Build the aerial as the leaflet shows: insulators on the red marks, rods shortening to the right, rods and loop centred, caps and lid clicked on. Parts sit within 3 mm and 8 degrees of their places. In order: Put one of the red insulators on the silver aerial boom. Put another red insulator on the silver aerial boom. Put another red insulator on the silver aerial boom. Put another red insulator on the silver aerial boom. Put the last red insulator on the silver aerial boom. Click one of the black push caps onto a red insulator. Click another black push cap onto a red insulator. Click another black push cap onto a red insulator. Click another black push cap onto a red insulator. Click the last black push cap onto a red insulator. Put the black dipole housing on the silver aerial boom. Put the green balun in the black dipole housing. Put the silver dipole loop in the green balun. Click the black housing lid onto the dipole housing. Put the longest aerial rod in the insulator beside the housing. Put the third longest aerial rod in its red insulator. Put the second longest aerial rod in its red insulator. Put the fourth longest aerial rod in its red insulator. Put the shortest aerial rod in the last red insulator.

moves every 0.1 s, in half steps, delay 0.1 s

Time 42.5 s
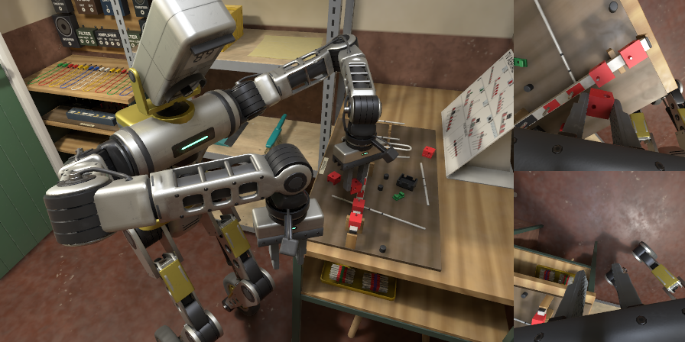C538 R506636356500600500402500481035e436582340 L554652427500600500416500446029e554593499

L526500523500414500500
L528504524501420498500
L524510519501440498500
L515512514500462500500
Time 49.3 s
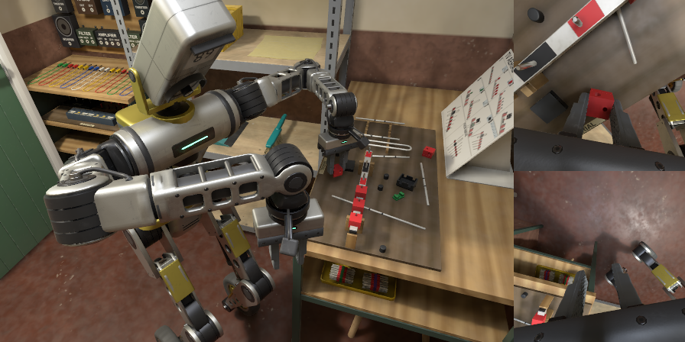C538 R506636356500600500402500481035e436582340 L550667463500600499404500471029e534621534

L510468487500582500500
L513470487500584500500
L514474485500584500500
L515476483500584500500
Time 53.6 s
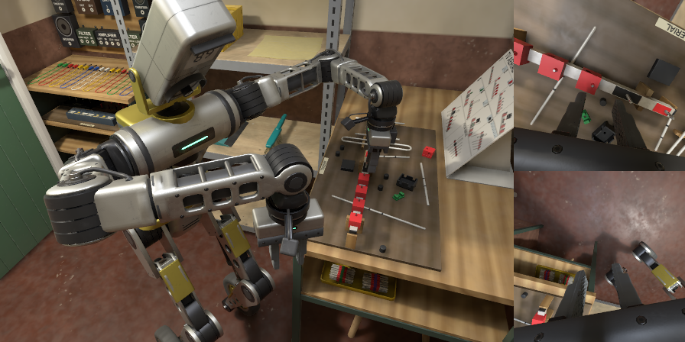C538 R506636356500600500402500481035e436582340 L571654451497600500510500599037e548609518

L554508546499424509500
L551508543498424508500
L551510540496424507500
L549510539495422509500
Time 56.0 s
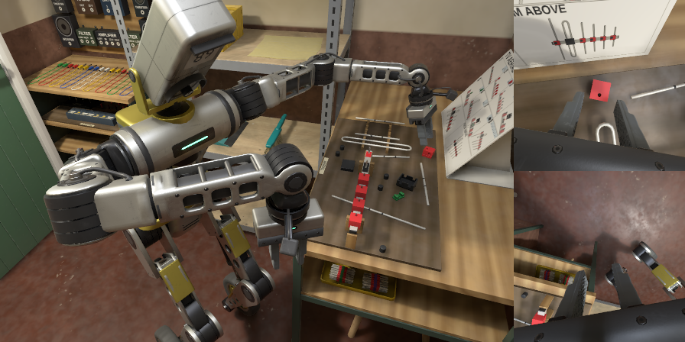C538 R506636356500600500402500481035e436582340 L628666495526594478436500423042e543614525

L504524493
L509538489
L513548489
L512540491
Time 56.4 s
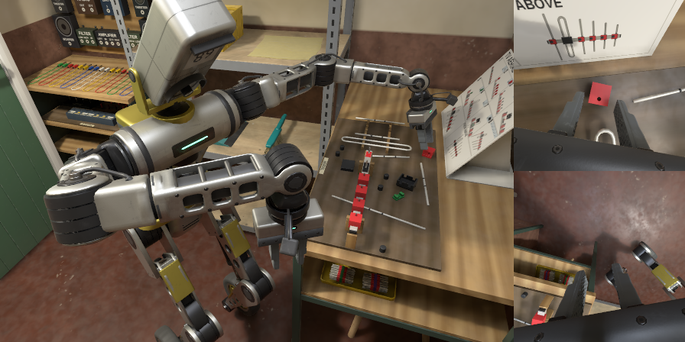C538 R506636356500600500402500481035e436582340 L629671494527594478437500422042e545614523

L508526495
L502512497
hold
hold
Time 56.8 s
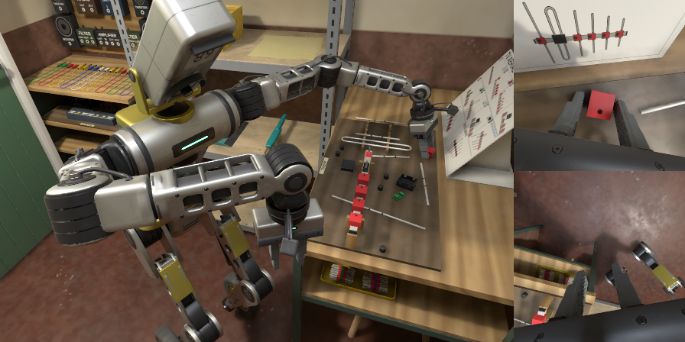C538 R506636356500600500402500481035e436582340 L631677492527594478437500422042e547613520

L500500500500500500460
L500500500500500500460
L500500500500500500460
hold
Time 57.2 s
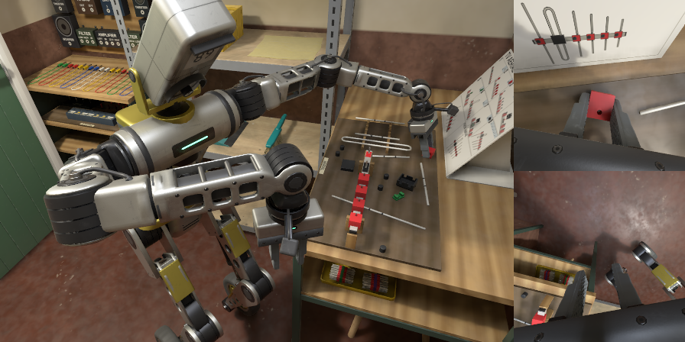C538 R506636356500600500402500481035e436582340 L631677492527594478437500422028e547613520

hold
hold
L498478499500502500500
L492456498500508500500
L465446488500522500500
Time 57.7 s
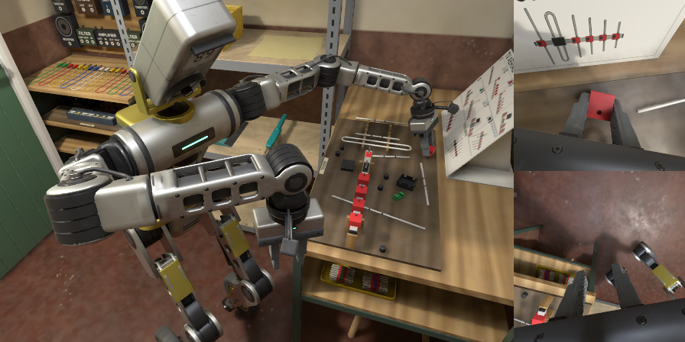C538 R506636356500600500402500481035e436582340 L630674492526594478436500423028e546613521

L437450481500538500500
L420456478500554500500
L412464475499564502500
L408470475499568502500
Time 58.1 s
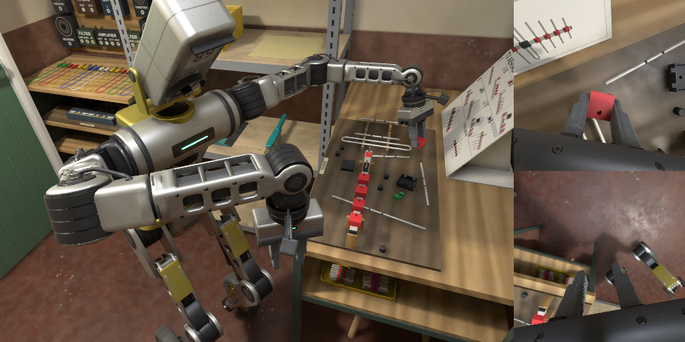C538 R506636356500600500402500481035e436582340 L616664488519594471415501447028e540616528

L406472474499570502500e476522521
L406474474501570503500
L405476475501570503500
L402476476499564502500
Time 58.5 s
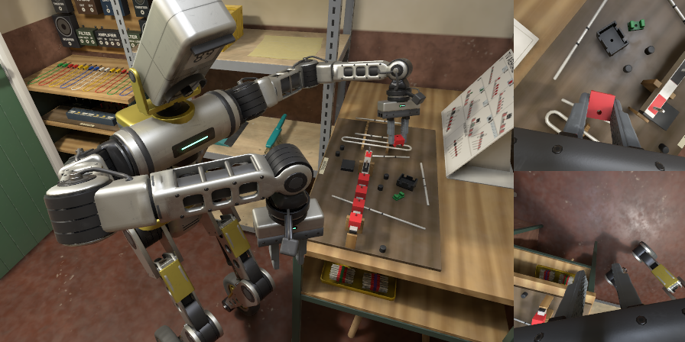C538 R506636356500600500402500481035e436582340 L597658482502594466400501496028e534620534

L405480475499556502500
L424492480499540502500e486514508
L447504487499524502500
L474506493499512502500
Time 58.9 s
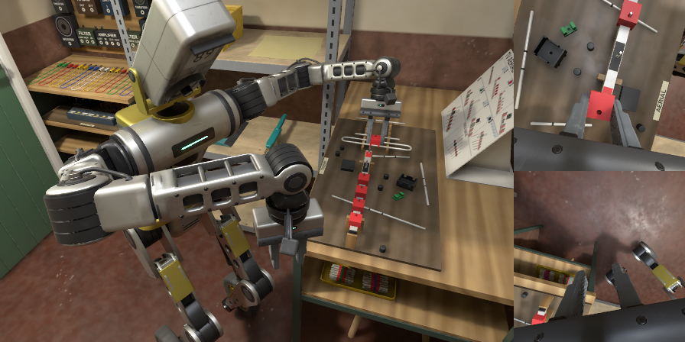C538 R506636356500600500402500481035e436582340 L578655478489594467405501532028e528624537

L489504498
hold
L500500500
hold
L501506498497500501500
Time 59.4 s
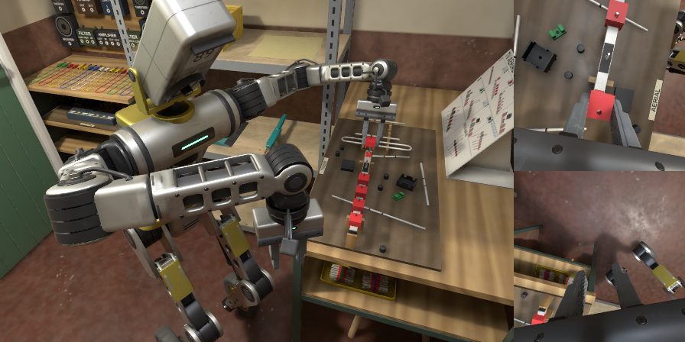C538 R506636356500600500402500481035e436582340 L576655477488594467406500534028e528624537

L499514497495500501500
L499520497
L500522500
L500526500
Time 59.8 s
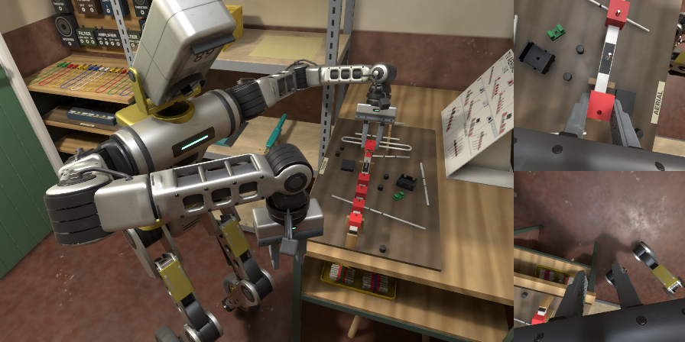C538 R506636356500600500402500481035e436582340 L576659477488593465406500534028e527625538

L500530500
L500526500503500499500
L500518500505500499500
L500510500
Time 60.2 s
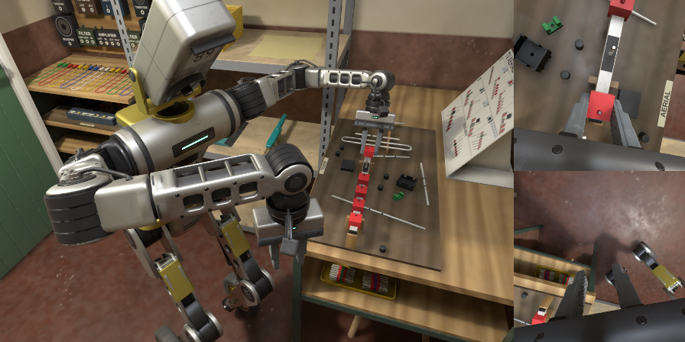C538 R506636356500600500402500481035e436582340 L576664477488593466406500534028e526625538

hold
hold
hold
L500500500500500500510
L500500500500500500507
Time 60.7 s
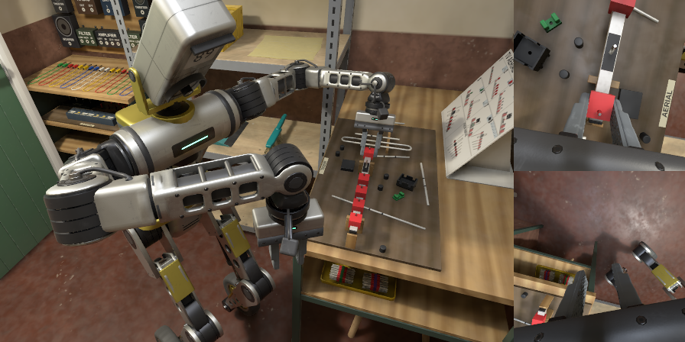C538 R506636356500600500402500481035e436582340 L576665477488594467406500534030e526624538

hold
hold
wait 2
L503480507
L506460513e505504496
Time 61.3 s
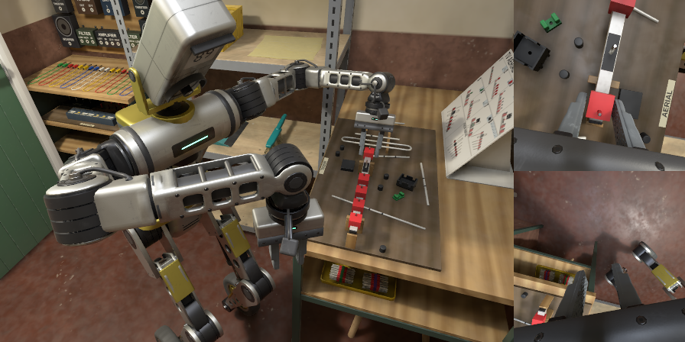C538 R506636356500600500402500481035e436582340 L576665477488594467406500534035e526624538

L507450511503496499500
L509450501505490499500
L509460473508478498500
L510472445514466497494
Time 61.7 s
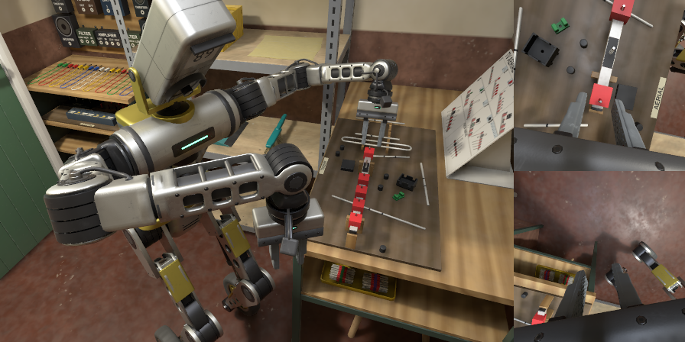C538 R506636356500600500402500481035e436582340 L578655479490594469405500531035e528624537

L507484430521456496500
L508496425524448498500
L507514430523446500500
L505532438522448502500
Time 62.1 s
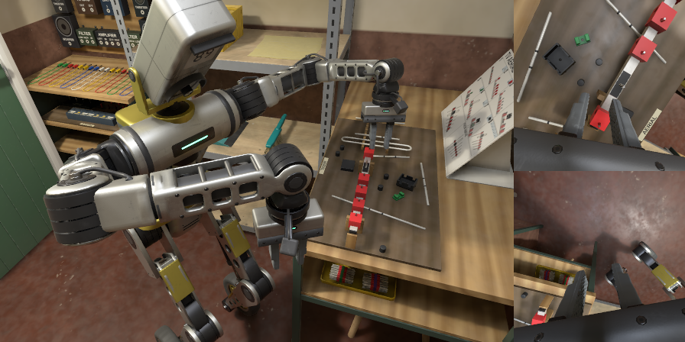C538 R506636356500600500402500481035e436582340 L580651465500598481400500500029e538617530

L501550456521452503500
L500562472516460505500
L501558487510472503500
L500544496506484501500
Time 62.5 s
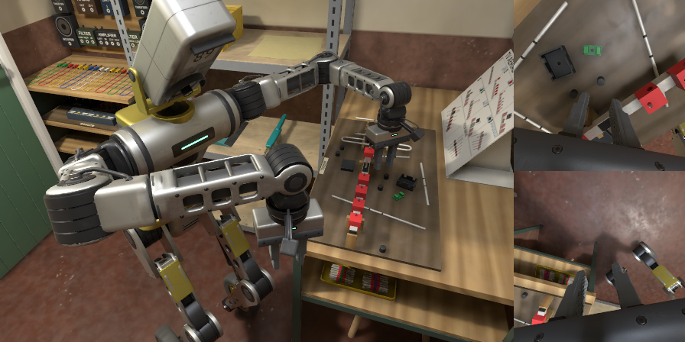C538 R506636356500600500402500481035e436582340 L581661455501600497406500465029e547611520

L498524499503492502500
hold
L500500500
hold
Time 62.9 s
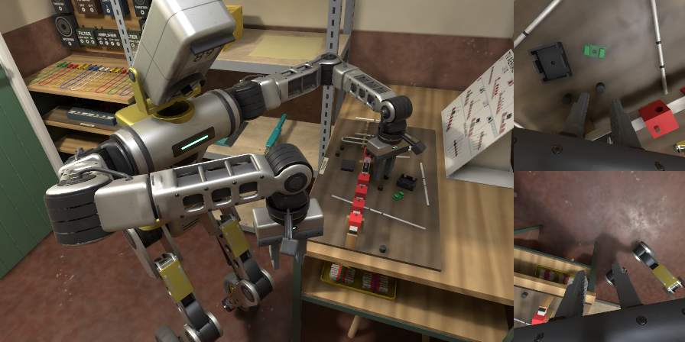C538 R506636356500600500402500481035e436582340 L581667454499600500409500458029e548611518

L500502500
L500512500
L500524500
L500534500
L500540500
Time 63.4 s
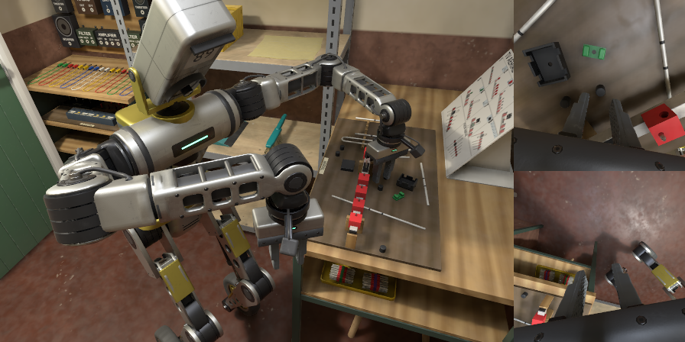C538 R506636356500600500402500481035e436582340 L581671454499600500409500458029e548612518

L500536500
L500524500
L500512500
hold
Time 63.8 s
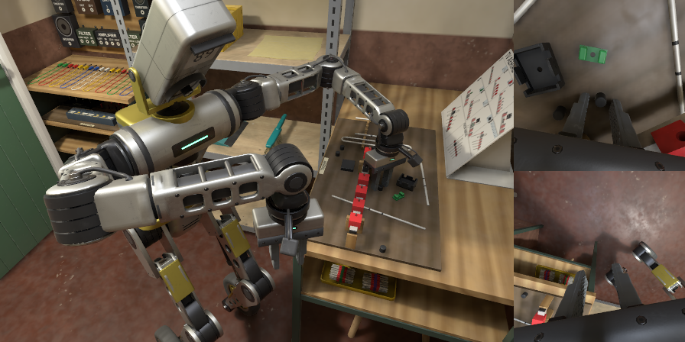C538 R506636356500600500402500481035e436582340 L581678454499600500409500458029e549612518

hold
L500500500498500499471
hold
hold
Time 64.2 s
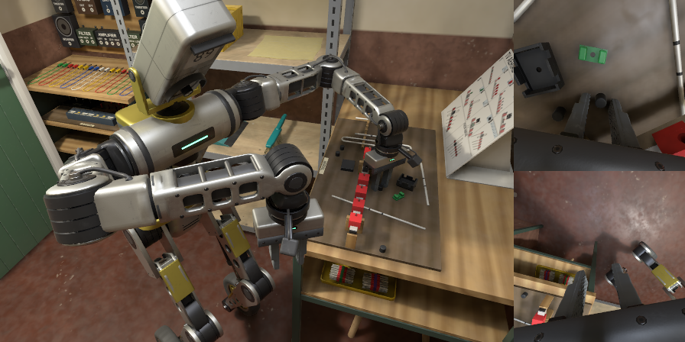C538 R506636356500600500402500481035e436582340 L581678454500600500409500458014e548612518

hold
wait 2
L500478500
L499454497500496500500
L495432492500484500500
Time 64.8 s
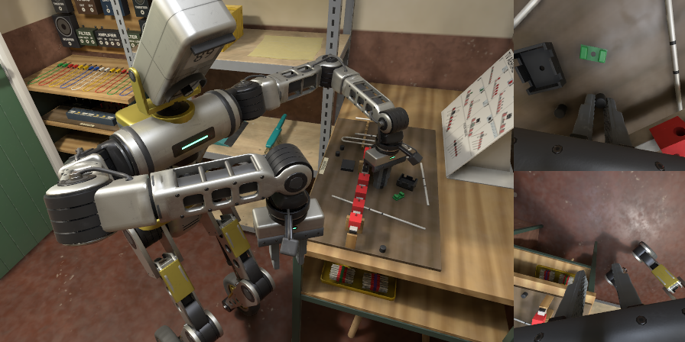C538 R506636356500600500402500481035e436582340 L581675454500600499410500457014e548612518

L489420487500474500500
L481422477500468500500
L471436466502464501500e511478478
L462452451502460501500e517472468
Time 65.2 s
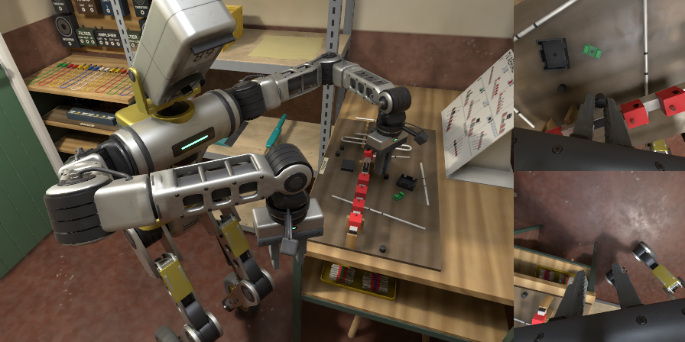C538 R506636356500600500402500481035e436582340 L577659450500600499420500440014e549610517

L455464440500458500500
L445480432500454500500
L441490427500452500500
L439498426499456502500
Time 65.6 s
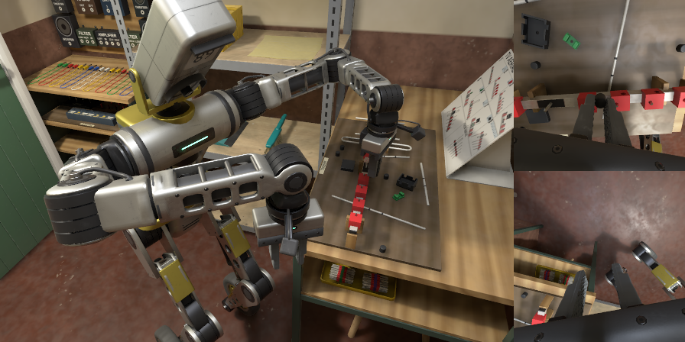C538 R506636356500600500402500481035e436582340 L567652437501600500444500417014e553605509

L440504429499464502500
L454512444500476500500e513480447
L471516464500486500500
L487512483
